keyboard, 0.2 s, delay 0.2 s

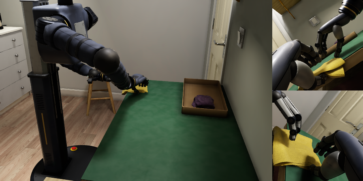R 20 533 1298, 27 83 50, 39 -56 73, 29, tips 14 25 124, 21 69 125, 4 69 125, -13 70 121, -27 72 109. L -55 540 1354, 75 58 -32, -53 82 22, 30, tips 15 -24 124, 21 -69 125, 4 -69 125, -13 -70 121, -28 -71 110. Base. Camera 1360, 0 39 92, 100 -1 0

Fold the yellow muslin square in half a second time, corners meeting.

R> d7 s1
